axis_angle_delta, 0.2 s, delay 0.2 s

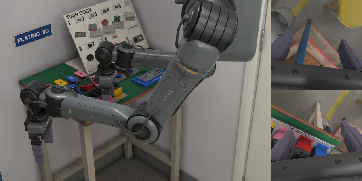R 384 -260 891, 0 0 -100, 0 100 0, 94. L 540 103 920, 0 0 -100, 0 100 0, 94. Base. Camera 111 1174 1783, 10 -86 -51, -99 -10 -3

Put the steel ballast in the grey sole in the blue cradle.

right position: -0.2 -5.4 0.7; rotation: -0.06 -0.31 -0.95 10.3; gripper: 5.6
left position: 0.0 0.0 -0.1
base: 0.0 0.0 0.0
